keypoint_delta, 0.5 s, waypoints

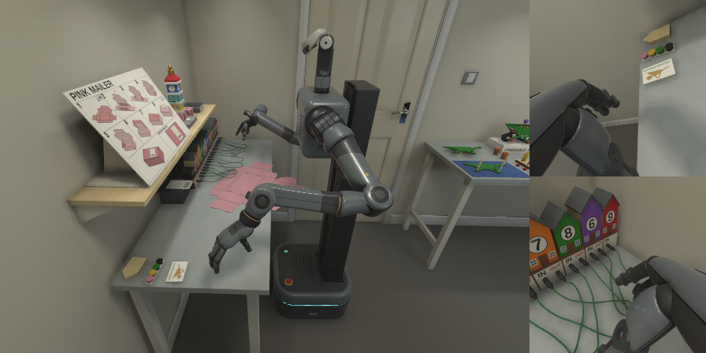R -154 623 1566, -40 88 -25, -37 10 92, 70, tips 16 -12 122, 29 104 124, 6 44 75, -13 40 66. L -105 624 568, 1 100 -1, 89 0 46, 96, tips 17 13 122, 29 -106 123, 6 -107 125, -18 -107 121. Base. Camera 743, 0 51 86, 100 0 0

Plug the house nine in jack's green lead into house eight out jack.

R516491493513502501499498485t500500500i500502500m500499499r500500500 L500500500 B500500500
